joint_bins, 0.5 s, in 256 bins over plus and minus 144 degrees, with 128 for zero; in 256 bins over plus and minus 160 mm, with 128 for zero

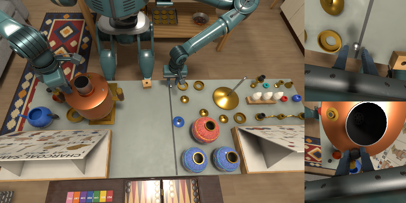R joints 122 33 -119 97 -64 78 120, 469 -156 262, -1 0 -100, 91 41 -1, 24. L joints 90 67 -121 128 -111 66 66, 316 267 45, 1 1 -100, 0 -100 -1, 31. Torso joints 357. Base. Camera 777 129 770, -43 4 -90, 3 100 2

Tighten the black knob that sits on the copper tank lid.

128 128 128 127 128 128 125 90 128 128 128 128 128 128 128 73 128 128 128 128
